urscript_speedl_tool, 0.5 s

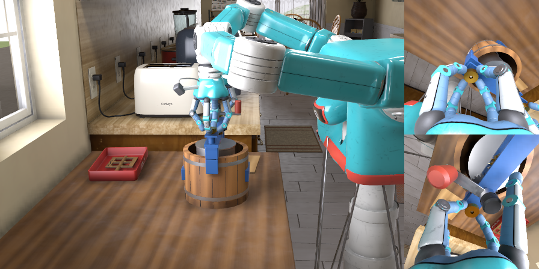R 38 312 1320, 0 100 0, -95 0 32, 26, tips 0 -19 122, 82 0 119, 0 20 122, -79 0 120. L 15 313 1155, 0 100 0, -96 0 26, 28, tips 0 21 122, 21 0 122, 0 -20 123, -20 0 123. Base. Camera 534, -1 28 96, 100 3 0

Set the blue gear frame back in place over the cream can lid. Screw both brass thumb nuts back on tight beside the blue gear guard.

speedl(in_tool([0.000, 0.001, 0.000, 0.00, 0.01, -1.67]), a=5) # right
rq_move(210) # right
set_thumb([0.000, 0.001, 0.004]) # right
set_index([0.029, 0.000, -0.023]) # right
set_middle([0.000, -0.007, 0.004]) # right
set_ring([-0.036, 0.000, -0.023]) # right
speedl(in_tool([0.001, 0.001, -0.001, 0.00, 0.00, -1.66]), a=5) # left
rq_move(214) # left
set_thumb([0.000, -0.006, -0.001]) # left
set_index([-0.008, 0.000, 0.000]) # left
set_middle([0.000, 0.010, -0.002]) # left
set_ring([0.011, 0.000, -0.004]) # left
set_base([0.000, 0.000, 0.000])
